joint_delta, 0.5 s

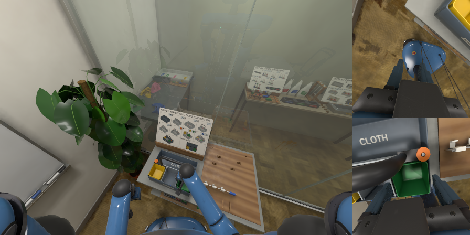R joints -32 -8 110 -4 -98 51, 357 -59 173, 9 -3 -100, -33 -94 0, 94. L joints 6 -29 129 0 -97 0, 268 234 190, 5 0 -100, 10 -100 0, 36. Torso joints 815. Base. Camera 112 0 994, 71 0 -71, 0 -100 0

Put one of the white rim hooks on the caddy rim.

R554485540513472271500 L501500500500500499500 B500500500
